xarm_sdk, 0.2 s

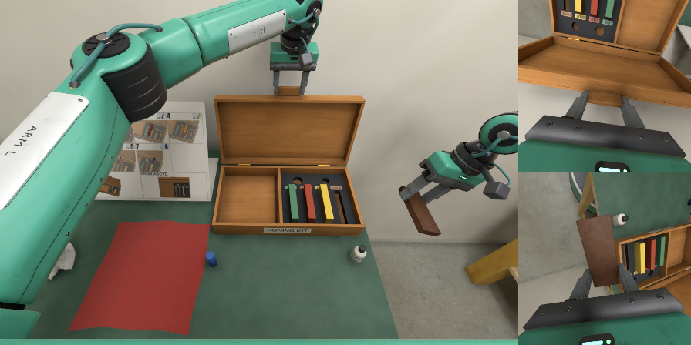R 471 -374 963, 0 35 -94, 1 94 35, 49. L 744 -84 1086, 15 0 -99, 2 100 0, 60. Base. Head 0 48. Camera 134 -3 1435, 66 0 -75, 0 -100 0
right.set_servo_cartesian([471.4, -373.9, 963.0, 159.7, -0.4, 179.4])
right.set_gripper_position(379)
left.set_servo_cartesian([744.2, -84.3, 1086.2, 179.9, 8.7, 178.7])
left.set_gripper_position(463)
base.move(0.0, 0.0, 0.0)
head.move(0.0, 48.5)

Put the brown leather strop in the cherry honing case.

right.set_servo_cartesian([471.5, -374.1, 962.8, 159.7, -0.4, 179.4])
right.set_gripper_position(313)
left.set_servo_cartesian([743.7, -84.7, 1088.0, 179.4, 9.2, 179.1])
left.set_gripper_position(633)
base.move(0.1, 0.1, 0.0)
